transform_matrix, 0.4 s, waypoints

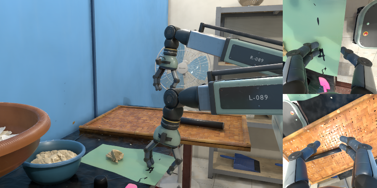R 586 -338 218, 11 9 -99, 94 -34 7, 50, tips 0 -34 145, 12 33 146, -12 33 146. L 501 -6 9, 20 -2 -98, -97 12 -20, 54, tips 0 36 145, 12 -36 146, -12 -35 146. Camera 256 807 415, 35 -92 -18, -93 -36 0
right matrix: 0.335 0.936 0.111 0.586 0.934 -0.345 0.091 -0.338 0.123 0.073 -0.990 0.218; gripper: 0.050; thumb: 0.000 -0.034 0.145; index: 0.012 0.033 0.146; middle: -0.012 0.033 0.146
left matrix: -0.119 -0.972 0.201 0.501 -0.993 0.116 -0.025 -0.006 0.001 -0.202 -0.979 0.009; gripper: 0.054; thumb: 0.000 0.036 0.145; index: 0.012 -0.036 0.146; middle: -0.012 -0.035 0.146

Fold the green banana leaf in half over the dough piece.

left matrix: -0.119 -0.986 0.114 0.508 -0.993 0.118 -0.015 -0.007 0.001 -0.115 -0.993 0.011; gripper: 0.042; thumb: 0.000 0.029 0.145; index: 0.012 -0.029 0.146; middle: -0.012 -0.030 0.146
